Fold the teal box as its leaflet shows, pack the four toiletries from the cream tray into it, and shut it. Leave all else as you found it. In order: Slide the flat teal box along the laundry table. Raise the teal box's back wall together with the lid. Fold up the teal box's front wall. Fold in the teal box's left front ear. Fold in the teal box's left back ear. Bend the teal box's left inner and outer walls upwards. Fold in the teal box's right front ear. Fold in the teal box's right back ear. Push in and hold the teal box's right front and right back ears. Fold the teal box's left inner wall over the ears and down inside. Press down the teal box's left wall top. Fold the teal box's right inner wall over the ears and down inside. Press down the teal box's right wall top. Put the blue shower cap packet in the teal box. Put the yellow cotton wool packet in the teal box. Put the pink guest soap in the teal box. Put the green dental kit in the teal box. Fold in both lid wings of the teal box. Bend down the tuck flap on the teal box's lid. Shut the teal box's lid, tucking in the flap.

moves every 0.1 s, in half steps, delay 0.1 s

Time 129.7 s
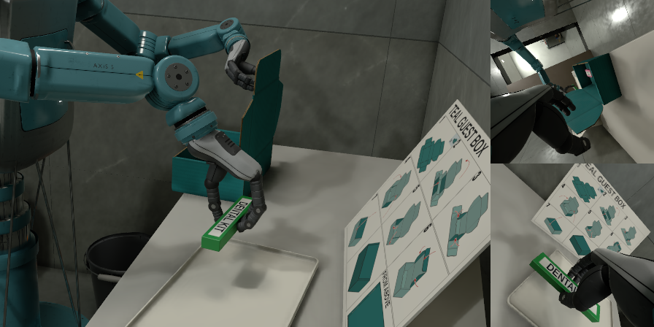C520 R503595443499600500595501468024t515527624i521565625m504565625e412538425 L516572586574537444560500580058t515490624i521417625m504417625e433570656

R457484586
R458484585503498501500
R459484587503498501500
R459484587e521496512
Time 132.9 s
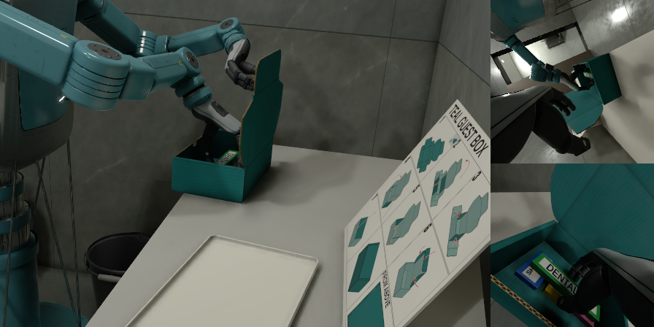C520 R497607538499600500596501471043t515518624i521575625m504576626e444551478 L516572586574537444560500580058t515490624i521417625m504417625e433569656

Ri500501500
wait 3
Re496512501
Re487536504
Re476556510
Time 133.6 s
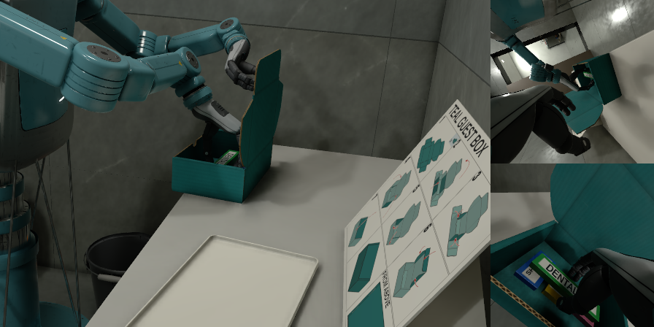C520 R497607538499600500596501471045t515517624i521576625m504577626e443552478 L516572586574537444560500580058t515490624i521417625m504417625e433569656

Re471564516
Re469562521
R500502500e466558526
Re466554530
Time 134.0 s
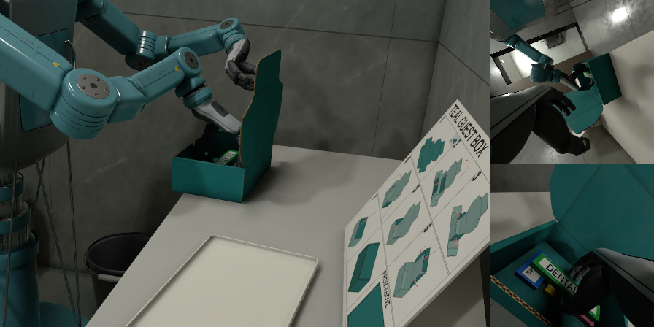C520 R497607538499600501596501471045t515517624i521576625m504577626e438565480 L516572586574537444560500580058t515490624i521417625m504417625e433569656

Re468546531
hold
hold
R500500500
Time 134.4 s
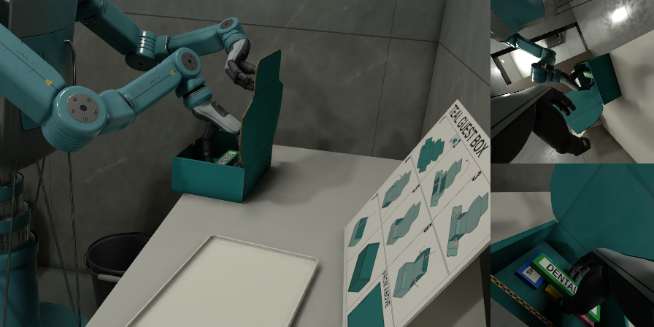C520 R497607538499600500596501471045t515517624i521576625m504577626e432573486 L516572586574537444560500580058t515490624i521417625m504417625e433569656

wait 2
R500474500
R499450498500498500500t500499500i500501500m500501500
R496436493500492500500
R491436486500484500500t500498500i500502500m500502500
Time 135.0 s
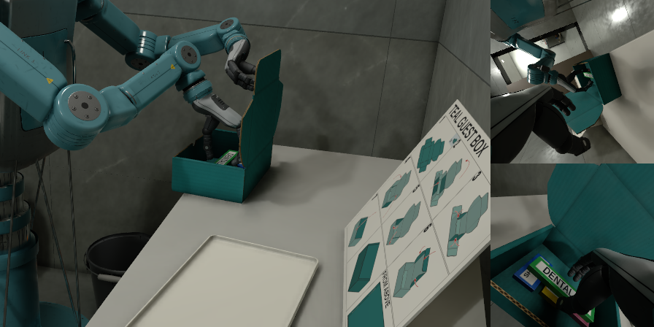C520 R497602538499600500596501471045t515517624i521576625m504577626e433572486 L516572586574537444560500580058t515490624i521417625m504417625e433569656

R488440477500476500500t500496500i500504500m500504500
R485448467498468501500t500498500i500502500m500502500e506478441
R483460459498464501500t500495500i500504500m500504500e505466420
R483468455498462501500e498468417
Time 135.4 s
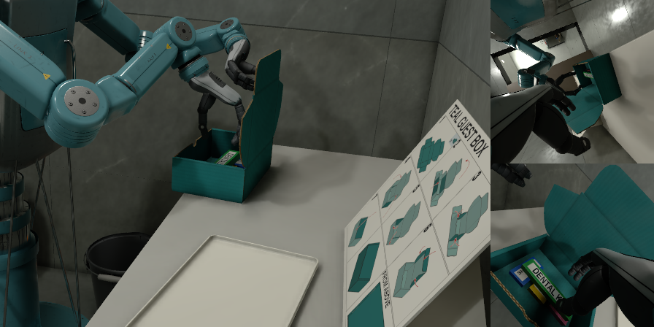C520 R495591534499600500599501484050t515515624i521579625m504580626e435568477 L516572586574537444560500580058t515490624i521417625m504417625e433569656

R483476449498462501500e487480422
R484482446498462501500e478488427
R486486444498462501500
R486488444497462499500e467496439
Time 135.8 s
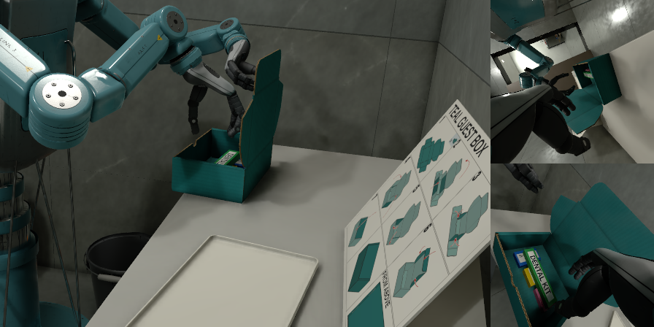C520 R491584522500600498599500516057t515511624i521582625m504583626e433563461 L516572586574537444560500580058t515490624i521417625m504417625e433570656

R486488444497462499500e465496444
R486488444496462499500
R486488444496462499500
R486490444496462499500
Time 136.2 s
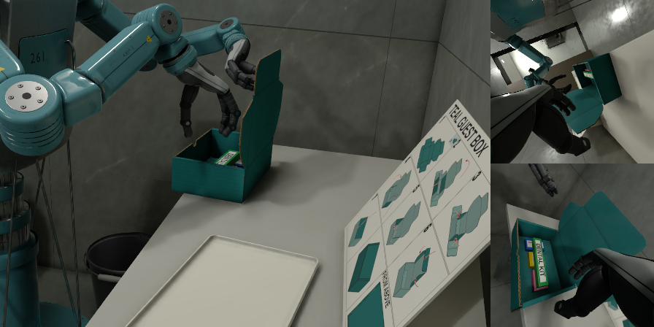C520 R488581512502600496592500540057t515511624i521582625m504583626e425561448 L516572586574537444560500580058t515490624i521417625m504417625e433569656

R488490449497464497500
R492488456496466493500
R494490470492468488500
R500492481489472480500
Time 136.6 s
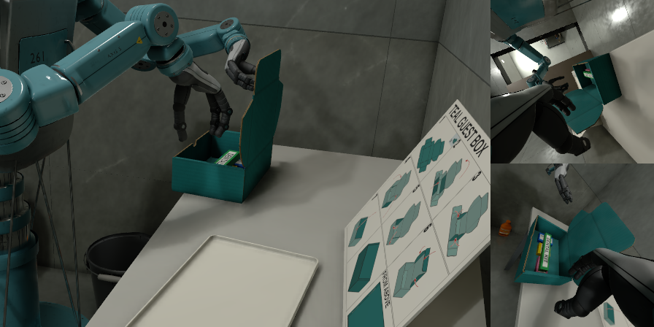C520 R485579501505600494578499563057t515511624i521582625m504583626e419558438 L516572586574537444560500580058t515490624i521417625m504417625e433569656

R502494493490474476500
R504492499491476471500
R504492501491478471500
R506494498489478472500
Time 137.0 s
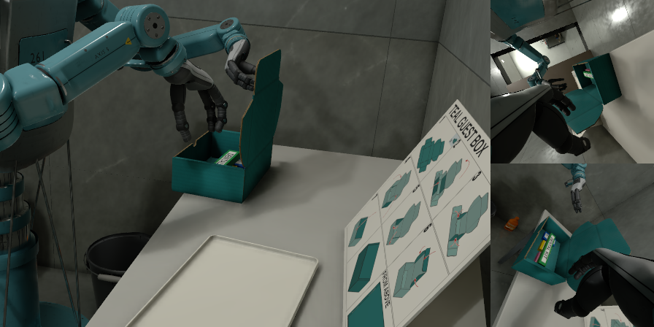C520 R486577497525596490561493579057t515511624i521582625m504583626e414557435 L516572586574537444560500580058t515490624i521417625m504417625e433569656

R506494500488478470500
R506496500490478470500
R506496498491478471500
R506494498490478470500
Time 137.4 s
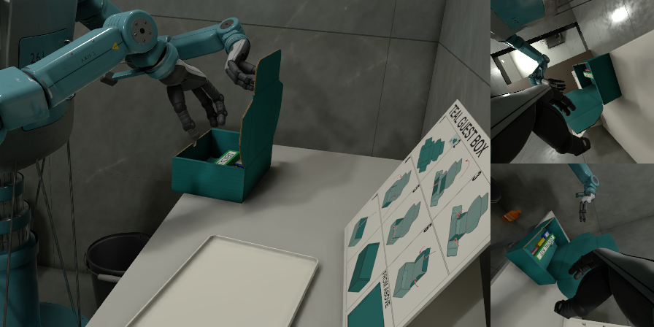C520 R488575497547588488545488589057t515511624i521582625m504583626e410558432 L516572586574537444560500580058t515490624i521417625m504417625e433569656

R506494498490478470500
R506496498489478472500
R506496498489476472500
R508496498490476470500 L501500497
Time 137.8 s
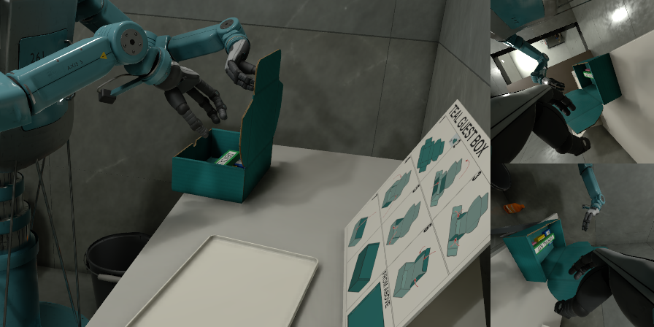C520 R490574497566574491527487595057t515511624i521582625m504583626e405558429 L516572586574537444560500580058t515490624i521417625m504417625e433569656

R508496498490478470500 L503498484500502500500
R508496498491478471500 L506496468500504500500
R508496498491478471500 L508496461500506500500
R509496495488478470500 L508496461500506500500
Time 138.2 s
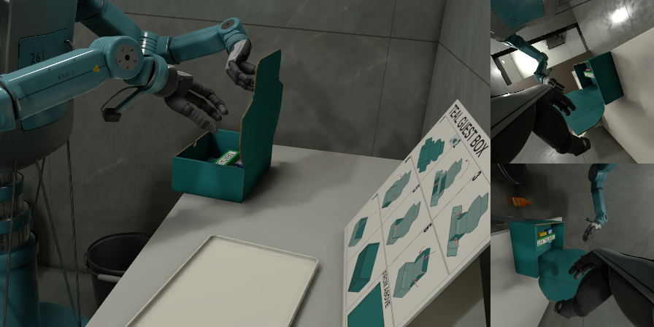C520 R492572497580560498510490599057t515511624i521582625m504583626e401557426 L516572584573537443561500579058t515490624i521417625m504417625e435570654

R508496498488476470500 L507496464500506500500
R508496498491478471500 L505496465
R506498498494486483500 L503498478500502500500
hold
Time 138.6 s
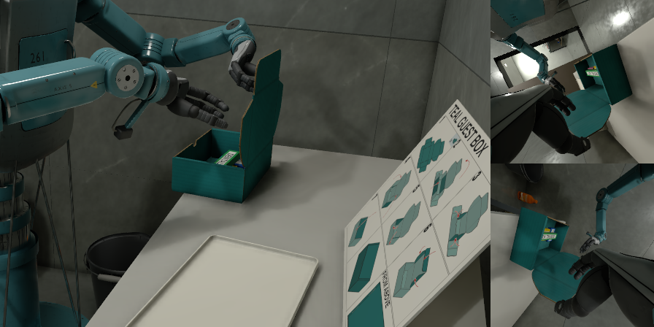C520 R495570496591540509490499600057t515511624i521582625m504583626e398554424 L518571575571537440564500576058t515490624i521417625m504417625e440570649

hold
hold
hold
hold
hold
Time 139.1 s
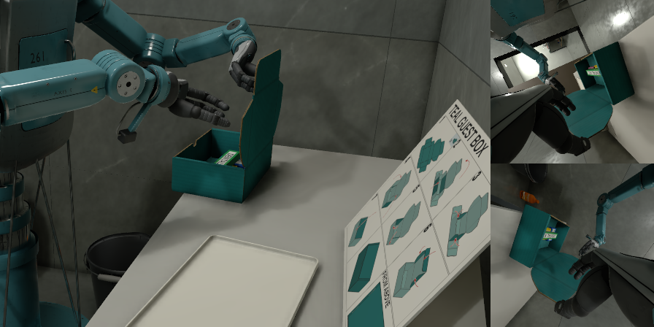C520 R495570496592537511488500599057t515511624i521582625m504583626e398553424 L518571574571537440565500576058t515490624i521417625m504417625e440570648

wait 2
R535502510 L525500473
R563504519500502500500 L544500448t500499500i500501500
R560508522498508501500 L539500447500494500500
R533506519498516501500t500501500i500499500m500499500 L518502465500486500500
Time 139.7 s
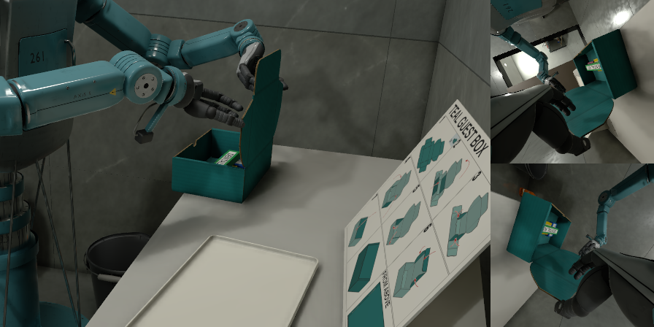C520 R501571498592537511488500599057t515511624i521582625m504583626e404555427 L523571569571537440565500576058t515490624i521417625m504417625e445570643

R508500516500524500500 L498500482502476499500t500495500i500503500m500501500
R496498514500532500500i500497500m500497500 L491500490503468501500t500499500m500502500
R493498511500538500500t501510499i500495499m500497499 L488500496501464502500t500493500i500504500
R490498508502538499500t501521498i499489499m500494499 L487500498498462501500t501482498i499509499m500505499
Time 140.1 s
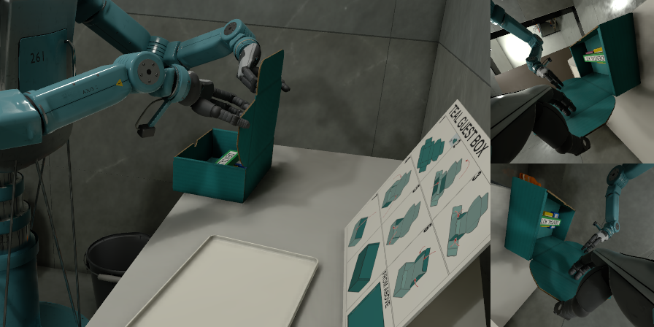C520 R505571501592538492508501600057t515509624i521580625m504581626e408563434 L524571564581538455549499587056t515490624i521420625m504418625e444571643

R490498508502536499500t503534493i499482497m500490498 L485500499500466500500t502467494i499518497m500510498
R488498508501530502500t503540489i499479495m501488497 L484498497500472500500t504460488i499523494m500513497
R487500511501522502500t502528492i500487497 L484500497498480501500t503469490i500516496m500509498
R487502511501514502500t501516496i500490498m500490499 L485502499499486503500t502482494i500511497m500511499
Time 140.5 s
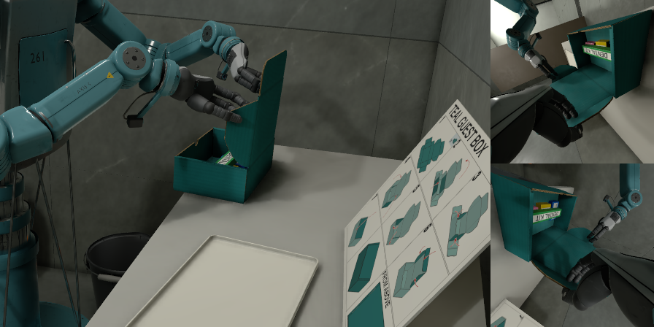C520 R503571502588539473529500596017t516535620i520563622m504572624e408574444 L522571565588538473530499596018t516465620i520437622m504427623e439574645

R486502509500510500500t500502500i500494499 L485502501501490502500t498523507i501488504m500498503
R485502507500506500500t500498502i500496500m500494501 L484502501501492502500t498519507i501490504m500495503
R485502507501506502500t499496502i500499501 L484502501t499510503i500494502
R487502511t500498501m500498500 L483500499t500493499i500504499m500499500
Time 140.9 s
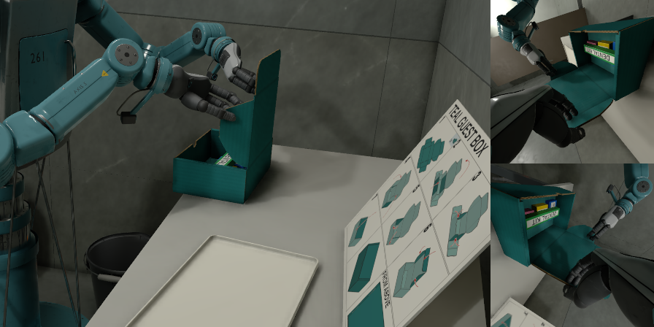C520 R500571504586539466537500593009t516539621i521559623m504566624e408578448 L518571565590539480521500598031t515475625i521430626m504428625e436577645

R489502512t500502499i500501500m500501500 L484502497501498502500t501488497i500507498m500502499
R492502513t499493502i501505501m500502501 L485502494t501485496i500508498m500505499
R492502515501500502500t500497502i500503501m500501501 L487502492t502477491i499513496m500508498
R492502515t500504500i500498500m500498500 L487502492t503476490i499514495m500508498
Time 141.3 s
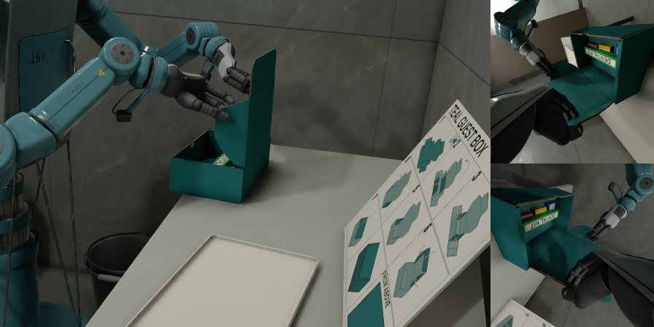C520 R498572506585540465538500593016t515533623i521562624m504566625e407580450 L515571564590540481520500598014t516463622i521438623m504431624e435578645

R494500515t502520494i499488497m500493498 L487502492501500502500t503479490i500512495m500506497
R496502514501500502500t503524491i499486495m500492497 L488502489t503480489i500514494m500505498
R500500519t504528486i499484493m500491496 L493500485501500502500t503479489i499517493m501506498
R504498520501500502500t503524487i500486493 L496500482t502479490i499520492m501507499
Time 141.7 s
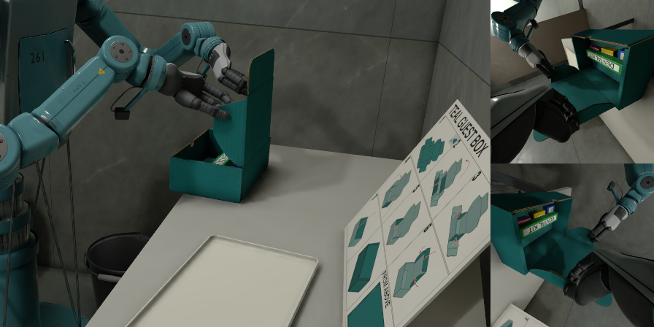C520 R496572509584541466538500593000t516542621i520555623m504559623e408581452 L512572562589541481521500598000t517454619i521441622m504438622e434579644

Rt503524487i500483492m500494498 L498500488501500502500t502479490i499521491
Rt503523488i500482492 Lt502479489i499523490m500506499
Rt502521490 Li494521490
Rt503524488i500481491m501494498 L500504500t501476488
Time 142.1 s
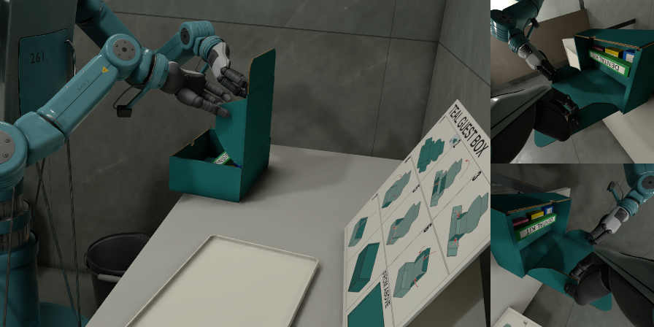C520 R497572511584542466538500593000t516544621i519556623m504557622e410581454 L512571560589542481520500598000t517454620i524443624m505442622e435579642

Rt504526486i500479490m501493497 Lt504476487i498522489m500505498
R500500500t504528485i500478489m500492497 Lt506474486i502524489m500507498
hold
hold
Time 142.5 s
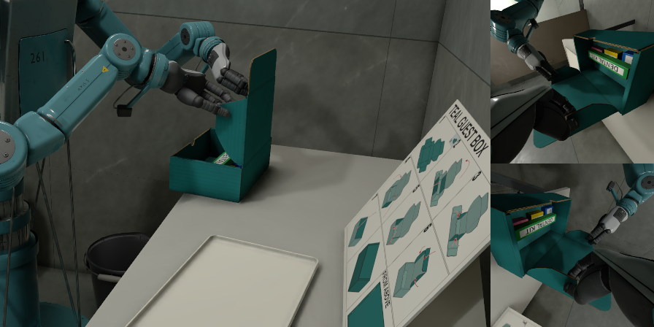C520 R497572511584542466538500593000t517544621i522555623m505556623e410581454 L512572560589542481521500598000t515454620i521442624m505441623e435579642

Li500525487m500508496
hold
R498502501 L499502503
R482512504499502498500 L484512509501500497500
R466524507497504497500i500477488m501491496 L470524516501502496500
R463536508496502495500 L464536520500502494500
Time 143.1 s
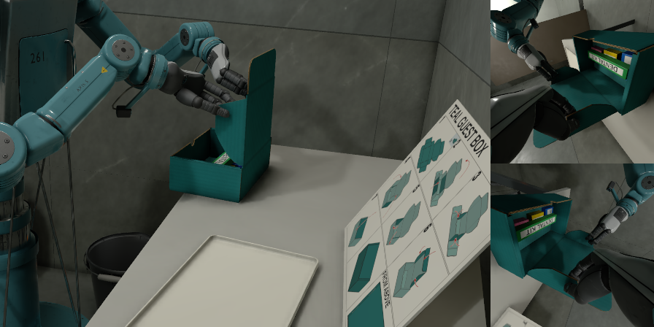C520 R496572511584541466538500593000t516544621i520555623m503556623e409582454 L511572561589541481521500598000t515454621i520443624m504442623e434580643

R468544506496502493500 L470544516498500492500t506473484m501507497
R476554504496502493500 L477554512499500492500
R484560503496502493500 L484560509500500494500
R490560503498502492500 L491562505500498494500
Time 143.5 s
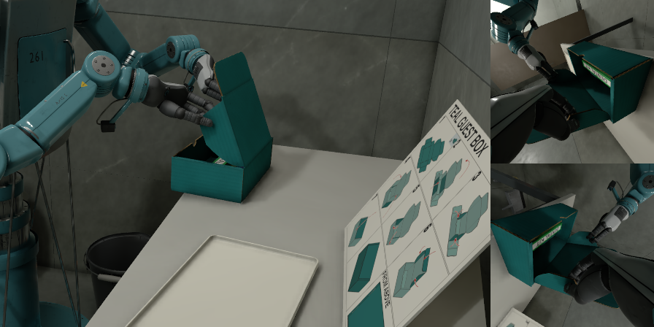C520 R489578513586536464539500592000t515543622i520555623m504556623e399587455 L504578564591536479522500598000t515455621i520443624m504442622e423582649

R494560500498502492500 L492560502499498492500
R496560499496500495500 L494562502499500492500
R496556501496500495500 L497556503500500494500
R498536501 L499538503
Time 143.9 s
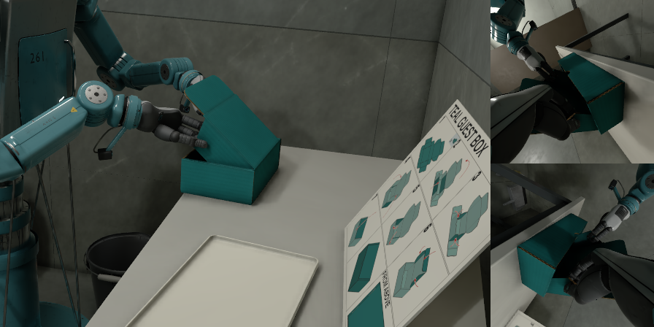C520 R487589513588529463539499592000t515543622i520554623m504556623e390591456 L502589565593529479522500598000t515455621i520444624m505442622e416584651

L501516502
R506492498501500504500 L506492498501498504500
R511476496502500506500 L511476496502498506500
R515466495502500506500 L516468497500500506500e520500489
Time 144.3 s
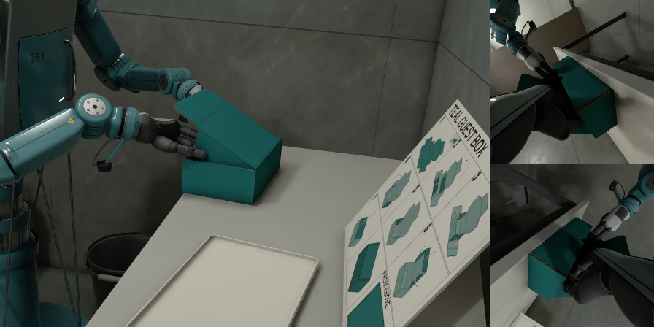C520 R486594513589527463539500592000t515543622i520554623m504556622e388592457 L502594565594527479522500598000t516455621i520444624m505442622e415584651

R515466495502502508500 L518468496501500508500t507472484m499506498e524498490
R517466494502502508500 L517466494502500508500
R517468494t503523488i499483492m501494497 L517468494502500506500t505478489i499518491m500505498
R511478496501500502500t501508497i500494498m500498499 L511480496t501492497i500506498m501502499
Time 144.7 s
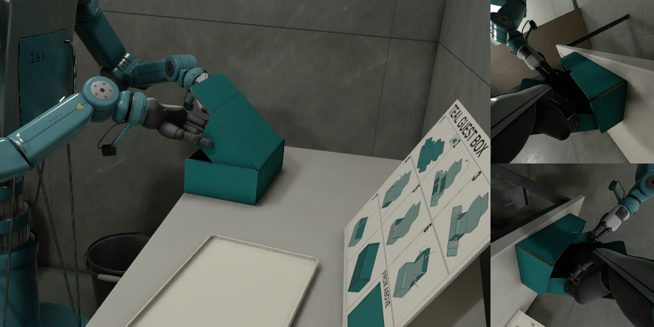C520 R490587512587532463539500592000t515543622i520554623m504556623e395589455 L505587564593532479522500598000t516455621i520444624m504442623e420583649

R504492499501500502500t500499500i498501500m500500499 Lt500500499i501499501m501500500
Ri496502500m499501500 Lt501501500i503498501m501499500
Rt499499500i499502500m500502500 Li501498500m500498500
Rt500499499i500502500m500503500 Lt501501500i501498500m500497500
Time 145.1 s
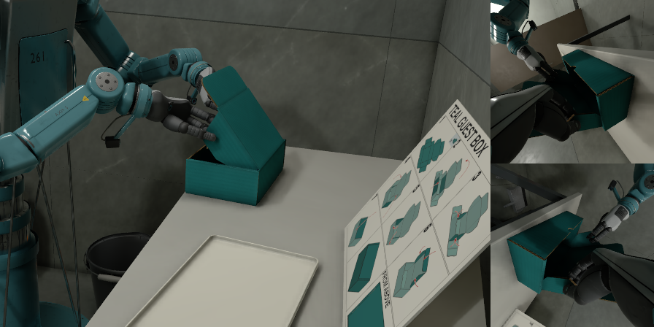C520 R491584512587533463539500592002t515540623i521555624m504557623e398588455 L506585564592533479522500598001t515458622i520442625m505441623e422583648

Rt500493500i500507500m500507500 Lt500507500i501494500m500494500
Rt500485501i500512501m500510501 Lt500516501i501490500m500491501
Rt500487502m500508502 Lt500515502i500492501
Ri500506501 Lm499497502
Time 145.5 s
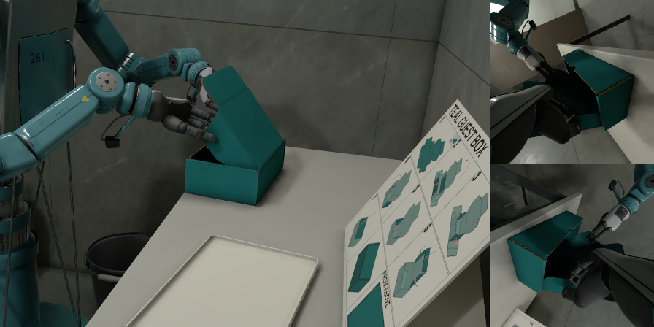C520 R491584512587533463539500592010t515536622i521560624m504562623e398588455 L506585564592533479522500598009t515462622i521438625m505436623e422583648

R496502501i500502501 L496502501
R472508505 L476508510t500502501
R447516511m500501500e461510496 L454516519i501500500
R433524514 L439522524
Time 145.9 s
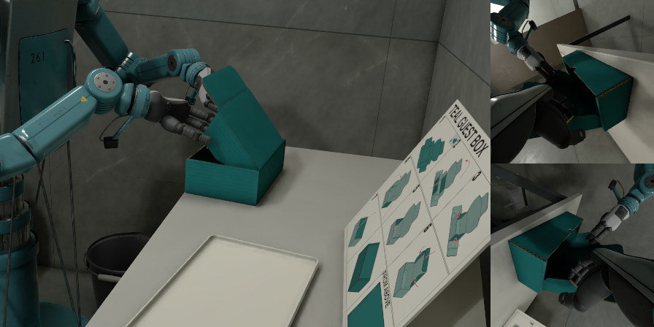C520 R489585512587533463539500592029t515525624i521569625m504568625e396589455 L505585565592533479522500598028t515475624i521431626m504431626e420583650

R435526513 L440526522
R459518509 L465518514m500499500
R484506503
hold
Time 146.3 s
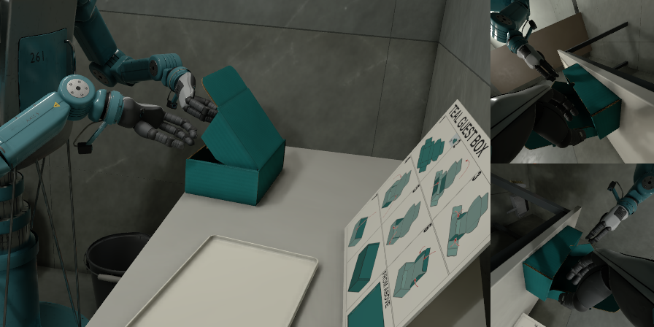C520 R476589515587533463539500592029t515525624i521569625m504569625e386591455 L493590569592533479522500598029t515475625i521432626m504432626e410582655

hold
R498500456502502499500 L517498541501500504500t500501500i500498500m500499500
R495498415506504500500t500504500i500497500m500499500 L539496575502500508500t500502500m500498500e529426568
R500486411513508500500t500502500i500498500m500498500 L557490578502500514500t500503500i500497500m500497500e546410565
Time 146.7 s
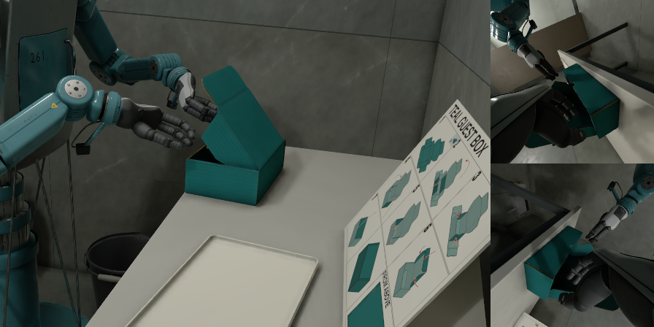C520 R476589512586533462540500592029t515525624i521569625m504569625e384590452 L495590572592534479522500598030t515475625i522431626m504430626e410579658

R511470431520512502500t500505499i500497499 L566490560502500520500m500498500e559422540
R524454456526516502500t501513497i500492498m500495499 L579488537505500528500t500505500i500495500m500496500e573450505
R532442475530520503500t500502500i500498500m500497500 L587488514507502534500t500502500i500498500m500499500e585482470
R535436484532520502500t500503500i500498500m500498500 L587488495506502538500t500506500i500494500m500494500
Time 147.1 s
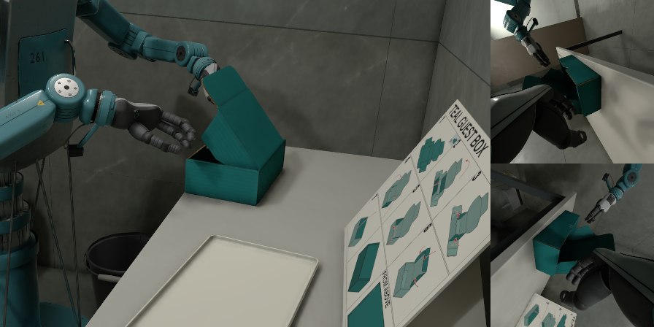C520 R477585497584538461546490588023t515529624i521565625m504567625e381584442 L506589584588544480522500598035t515478624i522428626m504428626e423564667

R534436489534522501500t499495502i500502502 L581490484506502538500t500502500i500499500m500498500
R528440497535522503500t500501500i500499500m500499500 L574492476506502538500t500507500i500494500m500494500
R521446506535522503500t501508498i500494498m500496499 L570496469508502537500t500502500i500499500m500499500
R512454517532520502500t500499500i500499500m500500501 L565500462508502537500t500506500i500494500m500494500
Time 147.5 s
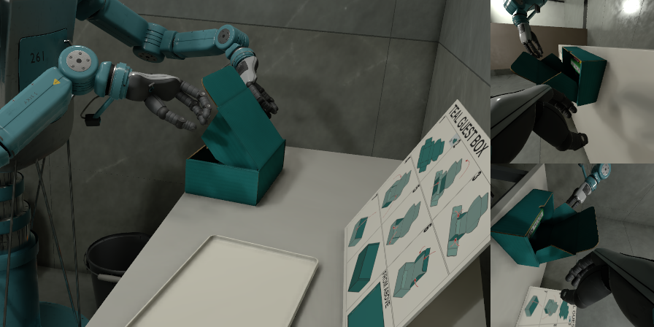C520 R485571494576551460560469574017t515532624i521563626m504564625e391586449 L525587582570569482524502597045t515483625i522423626m504423626e442563653

R506462525532520502500t500504499i500497500m500499500 L559502455507502535500t500501500i499499500m500499500
R504466530532522502500t499497501i500502501m500499500 L546508441507500535500t500506500i499493500m500494500
R502466533534522501500t500501500i500499500 L530512425507500534500t501502500i500498500m500499500
R502468533534522501500t501510497i500493498m500495499e544504570 L512518410506500530500t501507500i500493500m500493500
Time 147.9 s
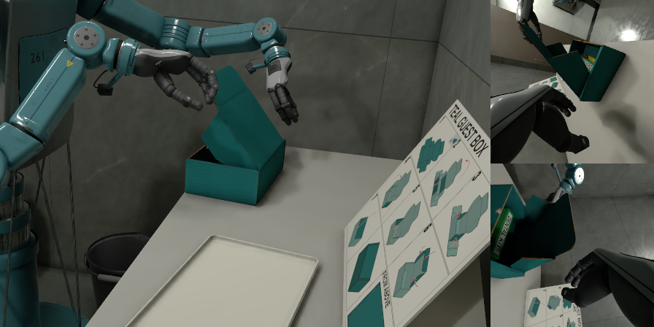C520 R486564498569561462570456557011t516535623i521560625m504563625e401591463 L536588574551584484525504597053t515487625i521420626m504419626e459556632

R502468531533522504500t500501501i500497500m500496500e551488546 L499522401506500525500t500502500i500499500m500498500
R502468533533520504500t500503499i500497499m500499499e557476532 L486526399504500520500t500507500i500494500m500493500
R503468535534520501500t499494502i500502501m500500501e556474530 L475526405502500514500t500503500i500498500m500497500
R500474546534520501500t500499500i500501500e548480551 L472528421503500510500t500504500i500496500m500496500
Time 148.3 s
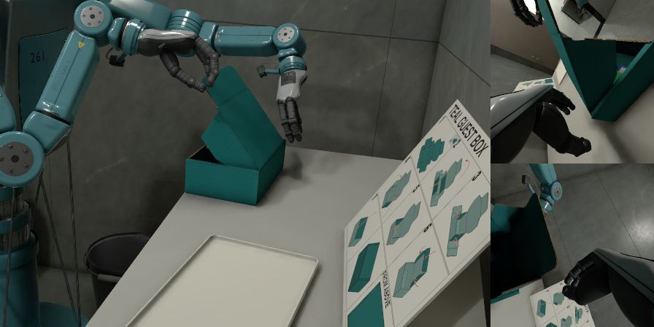C520 R486557505562571468578447532004t516539623i521556624m504558625e411589475 L537592555532594487525505597063t515492625i521414626m504414626e467549609

R501480561532520502500t501509497i500495498m500496499e539484575 L471526438502500506500
R500488584531520505500t500501501i500498501m500497500e539476574 L473522456t500502500
R499494601530520503500t500505499i500498500m500498499e547462560 L475522475
R500498609532520502500t499495502i500503501m500500501e550454555 L486512488
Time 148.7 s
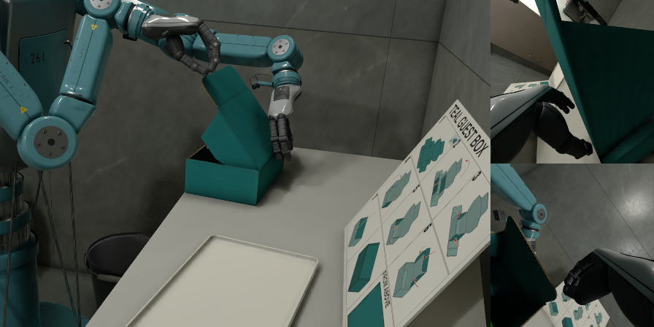C520 R486553519556580479582443504000t516542622i521554624m504556624e421584488 L530599538526596489525505597072t515496625i521410626m504410626e466551601

R500502603530518503500t500501502i500497501m500496501e543454553
R500500565519512500500t500500502i500498501e526470536
R499500523t500504500i500495500m500495500 L500500500
Rt501513496i499491497m501495498
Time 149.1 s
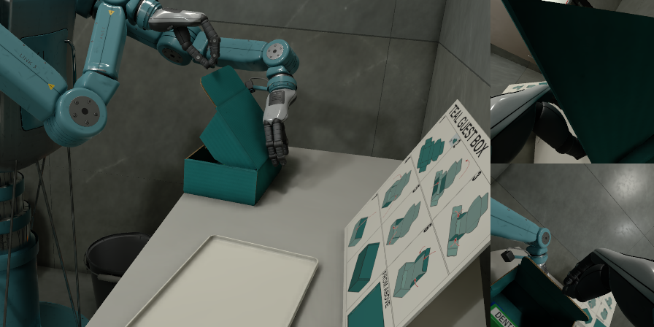C520 R486553540553584488582446482000t515540625i521554626m504554626e429576498 L528600537526596488525505597072t515497625i521410626m504410626e465553602

R499500498501498502500t503527488i498482492m501491495
R500500500t504530485i498479490m501490495
Rt503521490i498485493m500494497
R502502499t501511495i497492496m500497499
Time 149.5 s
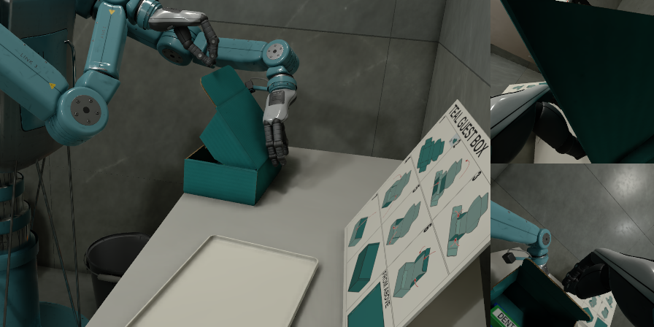C520 R486553540553584488582446482000t515546623i523550625m505549624e429576499 L528600537526596488525505597072t515497625i521410626m504410626e465553602

R506508500499500498500t500502498i498497499m499500500e501500489
R512516498t500498500i497501501m500501501e502500480
R512520498499500498500t500499500i499500500m500501500e501500479
R508524499499500498500m500501500e501500479
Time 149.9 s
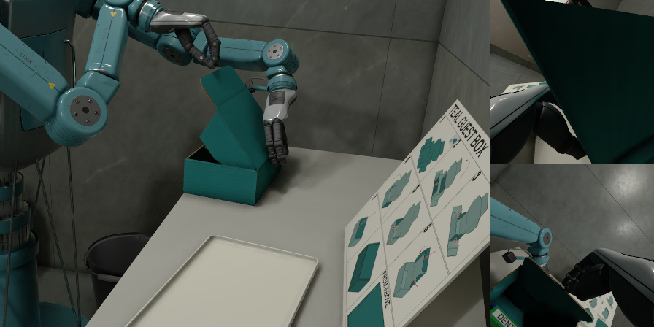C520 R488554540553584488582445482000t514545623i523551626m504550625e429576497 L528600537526596488525505597072t515497625i521410626m504410626e465553602

R495530504500500494500e500504473
R483544506498500492500t501504499i499498499m500499500e494508468
R481554506497502490500e482520472
R484560503496502487500t502505499e467534477 Li501499500
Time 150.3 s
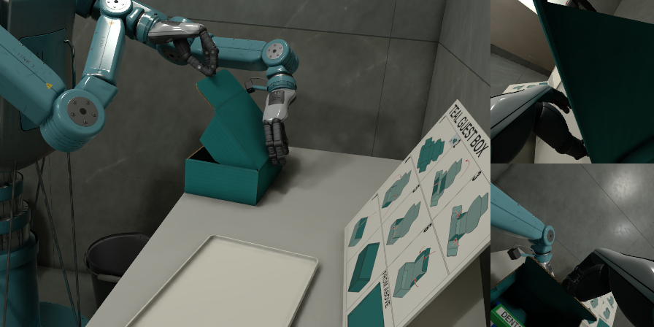C520 R486559541557581488579442483000t513543623i522549625m504551625e429576491 L528600537526596488525505597072t514497625i520410626m504410626e465553602

R490564501496500480500 Lt502500500
R497566499494500477500i500499499 Lt504500499i503499499
R509570495492502475500t503506499i499498499
R513564494492502475500t503507499i499497499m501498499 Lt505501500
